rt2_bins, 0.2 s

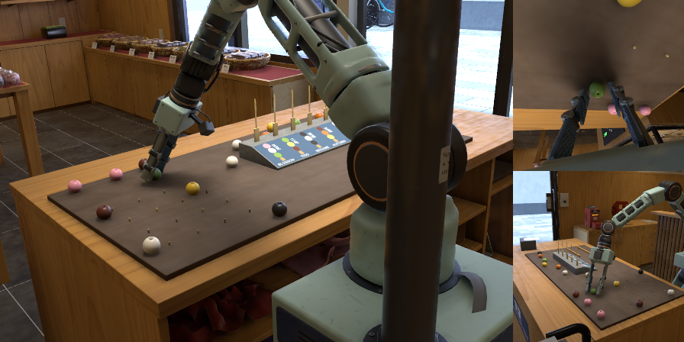R 726 -20 41, 41 26 -87, -53 85 0, 41. Base. Camera -352 532 468, 74 -58 -35, -63 -77 -5

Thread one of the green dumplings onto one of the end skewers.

0 128 128 128 128 128 130 212 128 128 128
